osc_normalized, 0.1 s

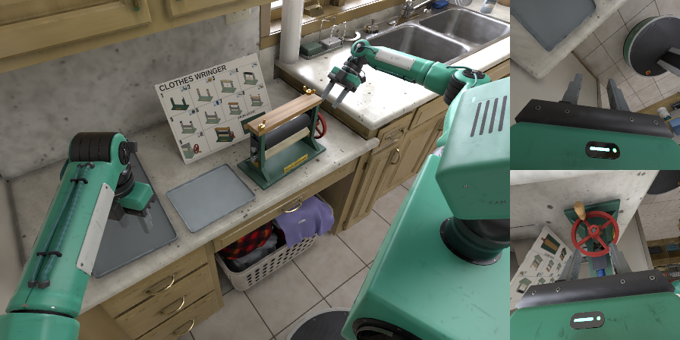R 517 -610 160, 19 69 -70, -96 27 0, 50. L 599 208 284, -1 0 -100, -94 -35 1, 44. Base. Camera 173 372 856, 39 -56 -73, -82 -57 0

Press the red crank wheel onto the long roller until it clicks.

[0.002, 0.000, 0.037, 0.000, 0.000, 0.000, 0.10, 0.000, 0.000, 0.000, 0.000, 0.000, 0.000, 0.20, 0.000, 0.000, 0.001]
